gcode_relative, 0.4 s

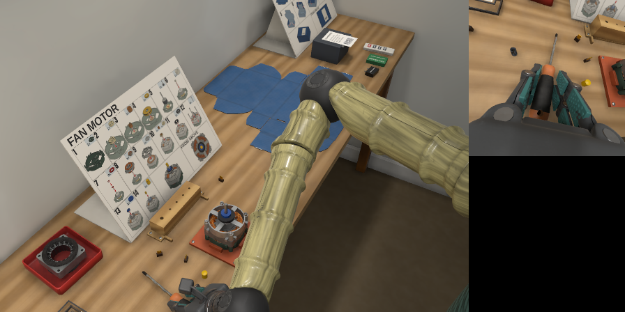R 612 -67 32, 67 -15 -73, -21 -98 1, 31. Camera 277 323 921, 36 -64 -68, -87 -50 0

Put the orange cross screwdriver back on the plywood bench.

G91 G1 X0.1 Y0.5 Z-0.8 A0.2 B-0.2 C0.0 S62.1
